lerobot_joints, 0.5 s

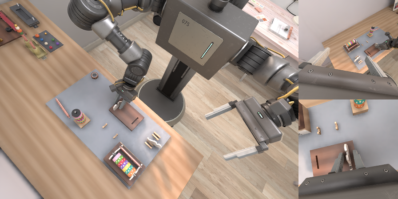R joints 107 8 -122 124 -69 -27 28, 499 -114 849, 47 -2 -88, -7 -100 -1, 30. L joints 126 59 -77 130 -73 7 -61, 496 244 1194, 64 -42 -64, -70 -66 -26, 110. Torso joints 657. Camera 718 86 1566, -43 -12 -89, -59 79 18
{"right_j1.pos": 106.9, "right_j2.pos": 7.8, "right_j3.pos": -121.5, "right_j4.pos": 123.6, "right_j5.pos": -69.0, "right_j6.pos": -26.8, "right_j7.pos": 27.8, "right_grip.pos": 27, "left_j1.pos": 125.6, "left_j2.pos": 58.7, "left_j3.pos": -77.4, "left_j4.pos": 129.5, "left_j5.pos": -73.0, "left_j6.pos": 7.4, "left_j7.pos": -61.4, "left_grip.pos": 100, "t1.pos": 657.4}

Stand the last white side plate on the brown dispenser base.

{"right_j1.pos": 112.8, "right_j2.pos": 12.6, "right_j3.pos": -115.7, "right_j4.pos": 125.7, "right_j5.pos": -64.7, "right_j6.pos": -20.5, "right_j7.pos": 7.8, "right_grip.pos": 27, "left_j1.pos": 125.4, "left_j2.pos": 59.0, "left_j3.pos": -77.5, "left_j4.pos": 129.7, "left_j5.pos": -72.8, "left_j6.pos": 7.2, "left_j7.pos": -61.6, "left_grip.pos": 100, "t1.pos": 658.9}
